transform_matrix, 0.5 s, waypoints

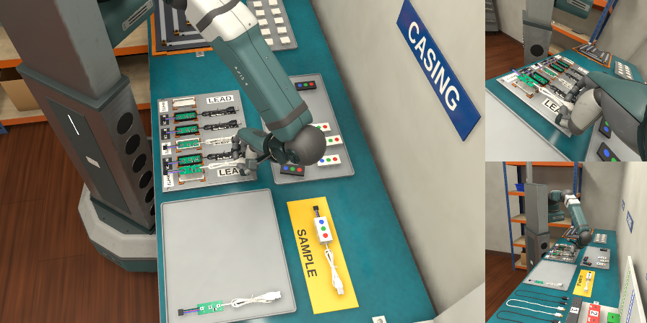R -88 -463 40, -28 28 -92, 65 76 3, 4, tips 18 33 106, 18 59 108, 6 44 65. Base. Camera -552 -756 846, 49 29 -82, 51 -86 -1
matrix: -0.707 0.650 -0.278 -0.088 0.589 0.759 0.275 -0.463 0.390 0.031 -0.920 0.040; gripper: 0.004; thumb: 0.018 0.033 0.106; index: 0.018 0.059 0.108; middle: 0.006 0.044 0.065
base: 0.000 0.000 0.000

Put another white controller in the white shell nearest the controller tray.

matrix: -0.708 0.650 -0.278 -0.088 0.589 0.760 0.275 -0.465 0.390 0.031 -0.920 0.034; gripper: 0.001; thumb: 0.018 0.034 0.105; index: 0.019 0.055 0.106; middle: 0.006 0.045 0.065
